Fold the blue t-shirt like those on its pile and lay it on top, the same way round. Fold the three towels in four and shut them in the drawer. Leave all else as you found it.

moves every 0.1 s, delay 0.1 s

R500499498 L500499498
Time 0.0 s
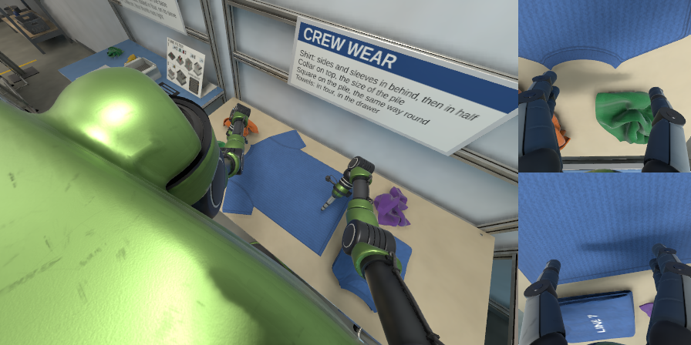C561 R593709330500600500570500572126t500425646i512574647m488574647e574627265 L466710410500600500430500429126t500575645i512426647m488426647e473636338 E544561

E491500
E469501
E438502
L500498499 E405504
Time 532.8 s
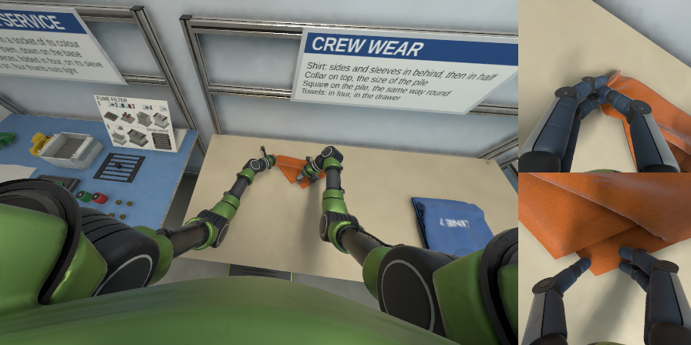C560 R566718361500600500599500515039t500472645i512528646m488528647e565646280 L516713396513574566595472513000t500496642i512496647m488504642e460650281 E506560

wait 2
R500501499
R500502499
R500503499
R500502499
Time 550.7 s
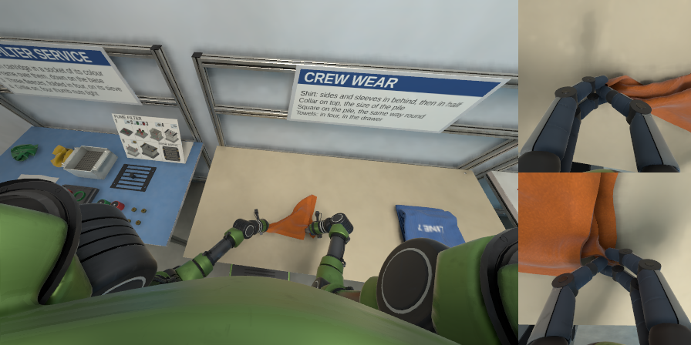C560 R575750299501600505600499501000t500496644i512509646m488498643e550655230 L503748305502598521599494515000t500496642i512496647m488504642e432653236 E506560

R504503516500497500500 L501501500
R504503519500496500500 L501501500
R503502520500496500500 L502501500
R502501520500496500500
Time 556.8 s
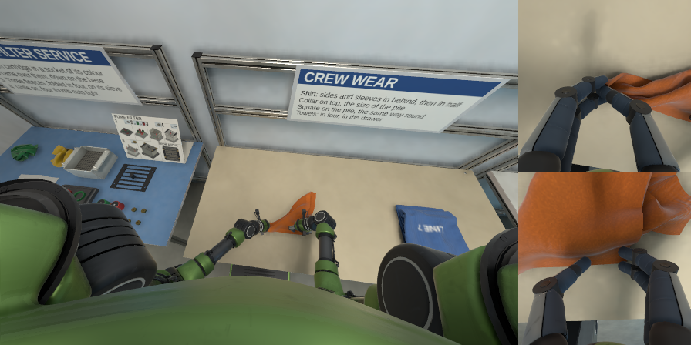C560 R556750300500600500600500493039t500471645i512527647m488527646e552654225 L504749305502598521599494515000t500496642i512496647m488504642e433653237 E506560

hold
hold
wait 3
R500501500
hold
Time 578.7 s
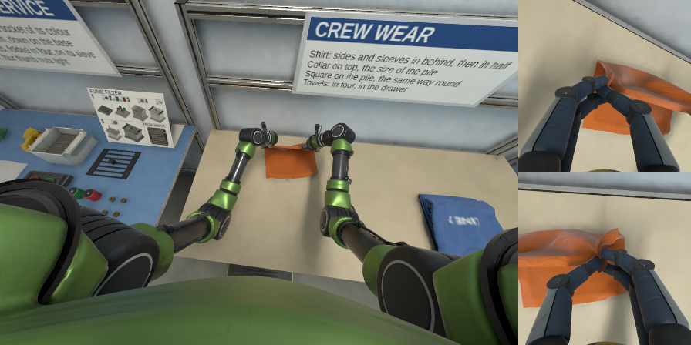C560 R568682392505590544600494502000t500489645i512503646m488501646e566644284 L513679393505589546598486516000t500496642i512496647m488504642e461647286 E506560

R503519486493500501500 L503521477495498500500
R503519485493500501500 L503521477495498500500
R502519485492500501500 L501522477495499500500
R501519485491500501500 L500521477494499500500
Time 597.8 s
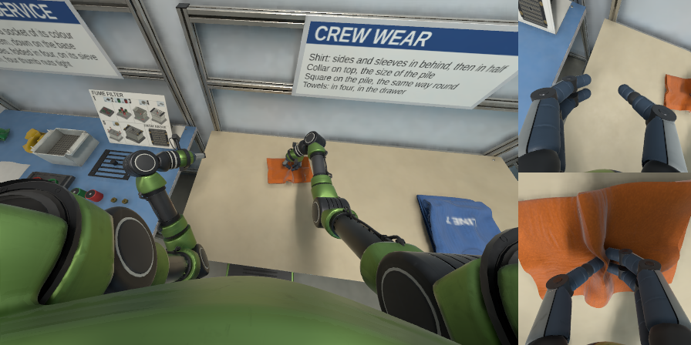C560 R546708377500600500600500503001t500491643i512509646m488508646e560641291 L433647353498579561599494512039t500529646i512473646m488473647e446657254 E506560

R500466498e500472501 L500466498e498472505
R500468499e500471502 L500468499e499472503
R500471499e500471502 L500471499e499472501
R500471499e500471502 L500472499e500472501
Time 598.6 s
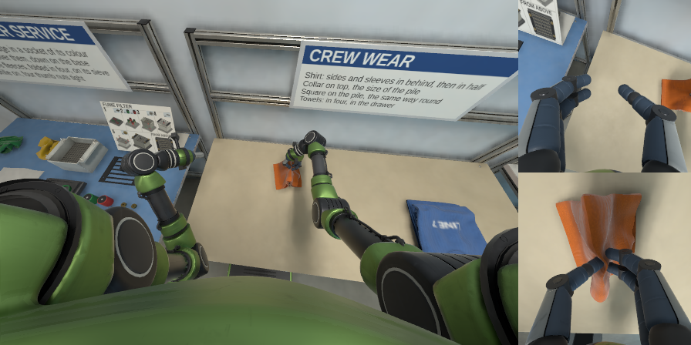C560 R546707377500600500600500503001t500491643i512509646m488508646e559642291 L433646353498579561599494512039t500529646i512473646m488473647e445657255 E506560

R500472499e500471502 L500472498e500472500
R500472499e500471502 L500473498e500472500
R500472499e500471502 L500472498e500472500
R500472499e500471502 L500472499e500472501
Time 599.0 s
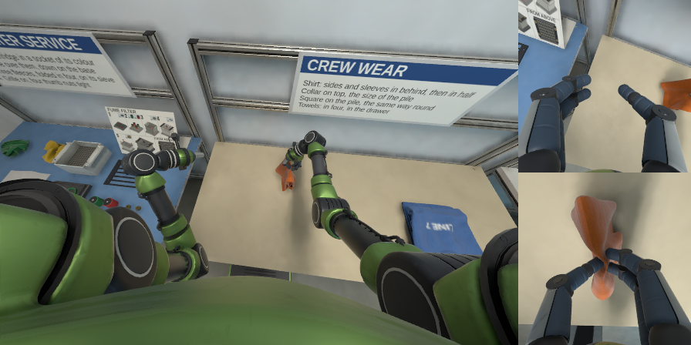C560 R546707377500600500600500503001t500491643i512509646m488508646e559642291 L433646353498579561599494512039t500529646i512473646m488473647e445657254 E506560

R501473499e500471502 L500474499e500472500
R501478499e500471503 L500478499e501473497
R501485499e500479503 L500486499e501481497
hold
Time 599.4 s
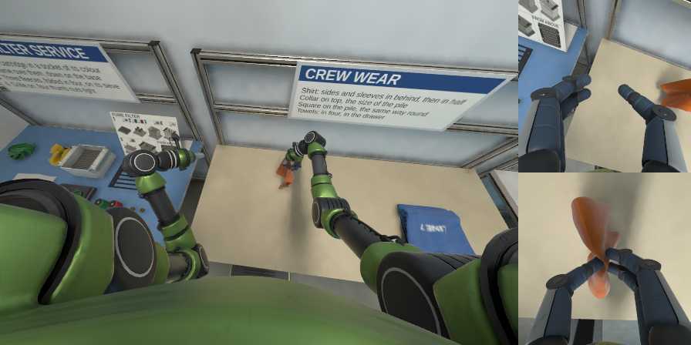C560 R546708377500600500600500503001t500491643i512509646m488508646e560641291 L433647353498579561599494512039t500529646i512473646m488473647e446657254 E506560

hold
R500498499 L501498499
hold
hold
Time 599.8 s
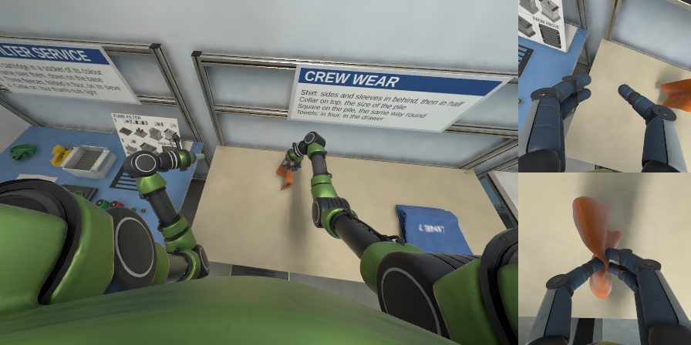C560 R546709377500600500600500503001t500491643i512509646m488508646e560640292 L433648353498579561599494512039t500529646i512473646m488473647e446656253 E506560

hold
hold
hold
hold
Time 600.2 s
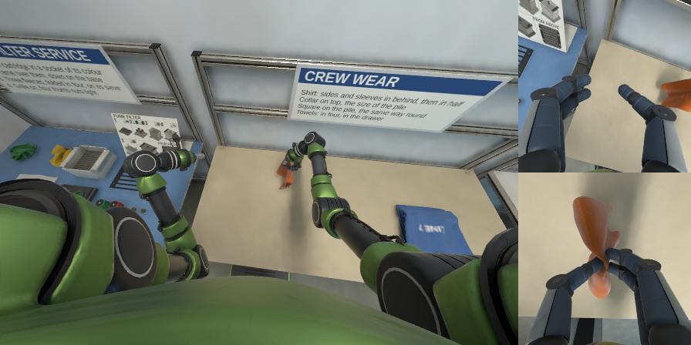C560 R546708377500600500600500503001t500491643i512509646m488508646e559640291 L433648353498579561599494512039t500529646i512473646m488473647e446656253 E506560

hold
hold
hold
hold
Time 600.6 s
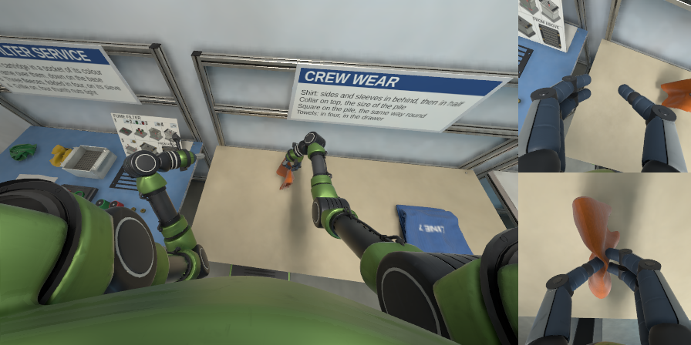C560 R546708377500600500600500503001t500491643i512509646m488508646e560640291 L433648353498579561599494512039t500529646i512473646m488473647e446656253 E506560

hold
hold
hold
R500498498
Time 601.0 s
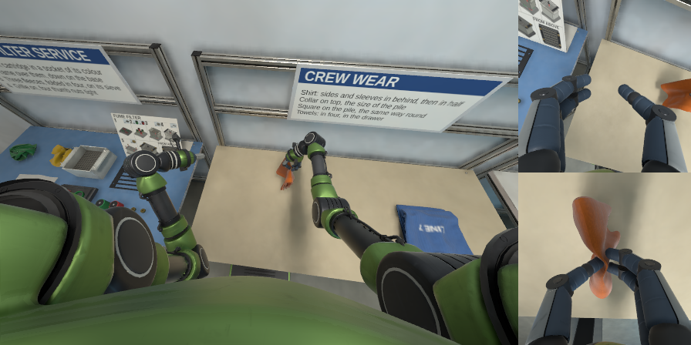C560 R546708377500600500600500503001t500491643i512509646m488508646e559640291 L433648353498579561599494512039t500529646i512473646m488473647e446656253 E506560

R501495498
R501491497
R503484496501501500500
R504478494501502500500
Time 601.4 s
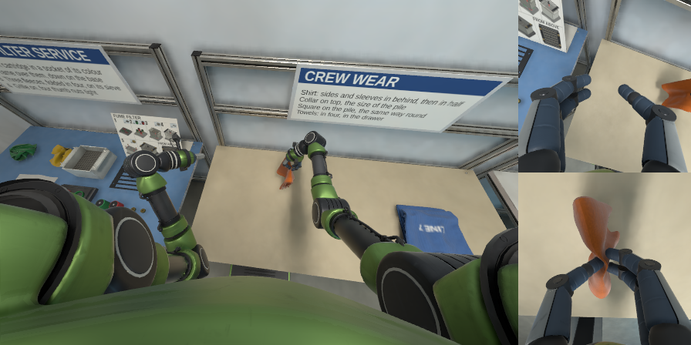C560 R546707377500600500600500503001t500491643i512509646m488508646e560641291 L433648353498579561599494512039t500529646i512473646m488473647e446656253 E506560

R507470492502503500500
R510464490502503500500
R513460487502504500500
R515458485503506500500
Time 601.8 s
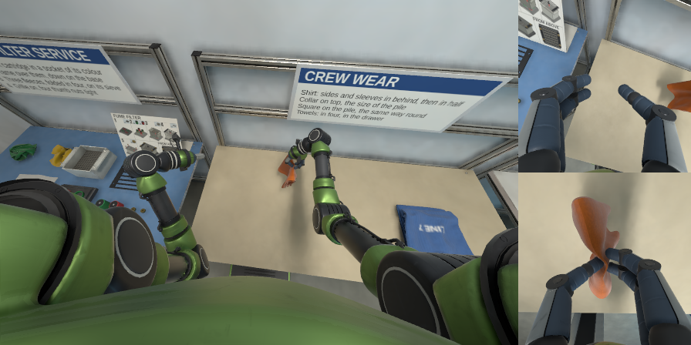C560 R548697374500600503600500499001t500491643i512509646m488508646e560643287 L433648353498579561599494512039t500529646i512473646m488473647e446656253 E506560

R518460484503507500500
R520463484503508500500
R520469485503507500500
R518474487502506500500
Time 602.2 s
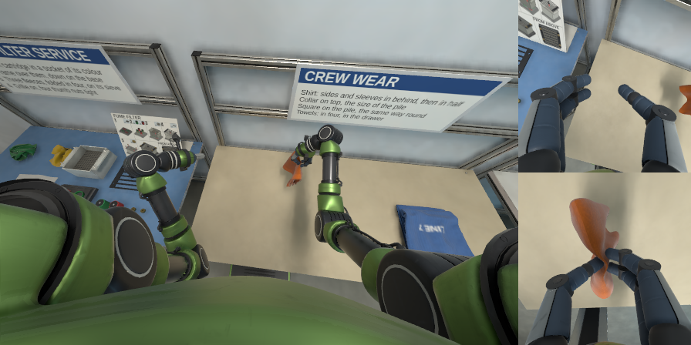C560 R554684370501600506600500492001t500491643i512509646m488508646e562646281 L433648353498579561599494512039t500529646i512473646m488473647e446656254 E506560

R514481489502505500500
R510486492
R506492495
hold
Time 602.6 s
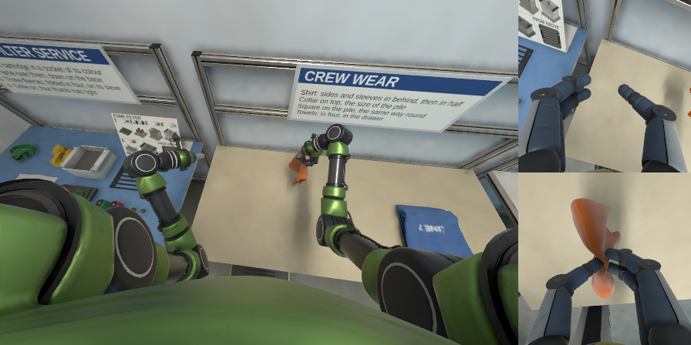C560 R559678367501600508599500487001t500491643i512509646m488508646e563648278 L433648353498579561599494512039t500529646i512473646m488473647e446656254 E506560

hold
hold
hold
hold
hold
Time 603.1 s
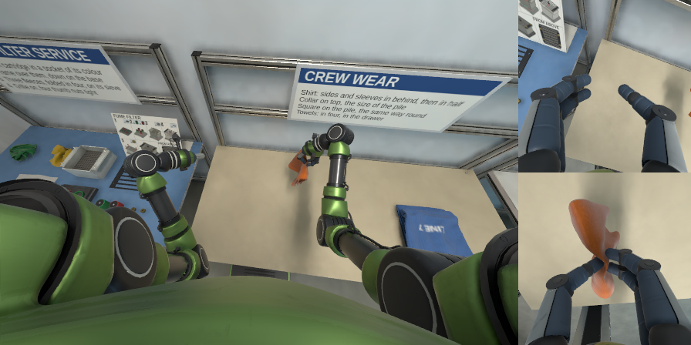C560 R559678367501600508599500486001t500491643i512509646m488508646e563648278 L433648353498579561599494512039t500529646i512473646m488473647e446656254 E506560

hold
B500498498
B501492494
R501499499500501500500 B502483488
B503475481
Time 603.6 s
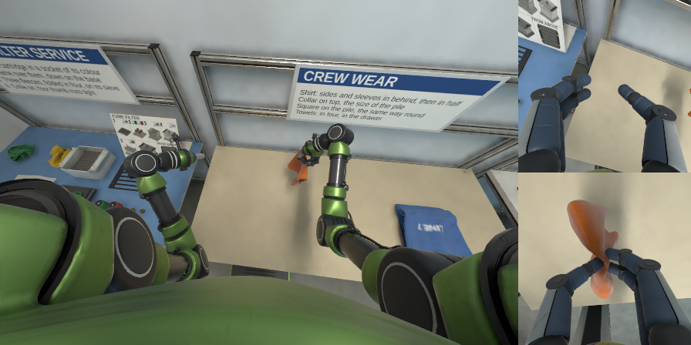C560 R560678367502600508599500486001t500491643i512509646m488508646e564648278 L433648353498579561599494512039t500529646i512473646m488473647e447656254 E506560

B504467474
B504460469
R503500498 B505453464
B505447459
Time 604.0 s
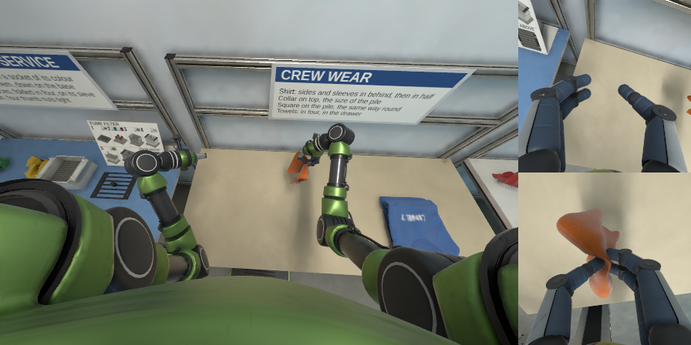C560 R560678367502600508599499486001t500491643i512509646m488508646e565647278 L434648353498579561599494512039t500529646i512473646m488473647e447656253 E506560

B505442455
B505439452
B506437450
B506435449
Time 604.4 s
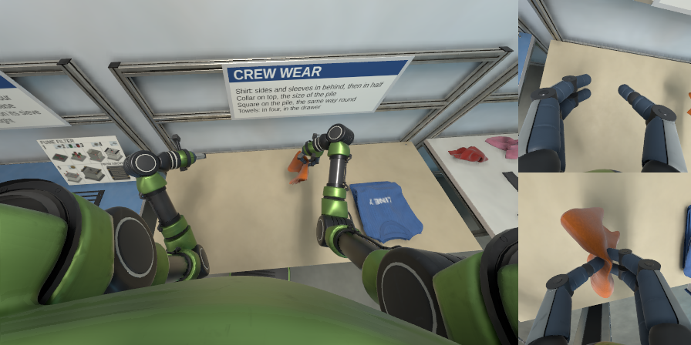C560 R559678366502600508599500486000t500491643i512509646m488508646e564648277 L433648353498579561599494512039t500529646i512473646m488473647e447656253 E506560

B505434448
B505434449
B505436450
B506439452
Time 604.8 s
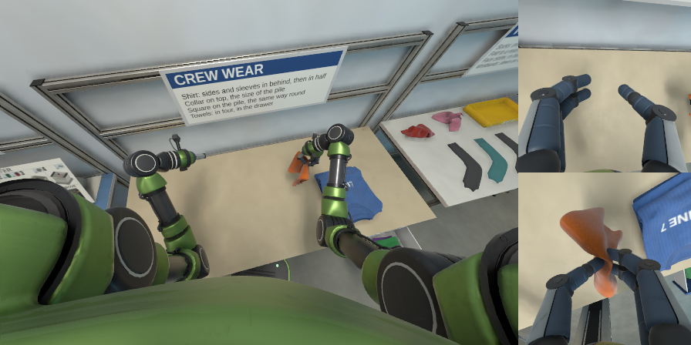C560 R559678366501600508599500486000t500491643i512509646m488508646e563648277 L433648352498579561599494512039t500529646i512473646m488473647e446656253 E506560

B505443455
B505448460
B504454464
B504461469
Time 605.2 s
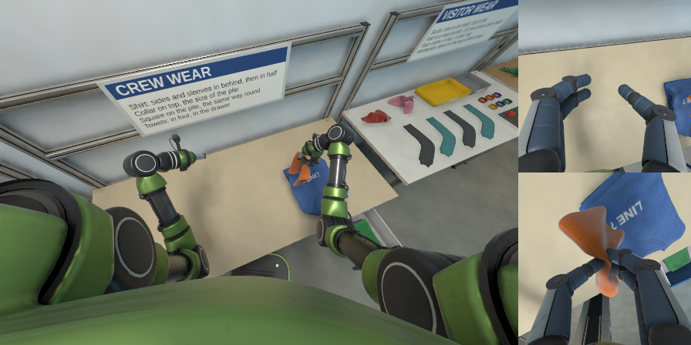C560 R559678366501600508599500486000t500491643i512509646m488508646e562648277 L432647353497579561599494512039t500529646i512473646m488473647e445656253 E506560

B504468475
B503475481
L496500499 B502484487
B501493494
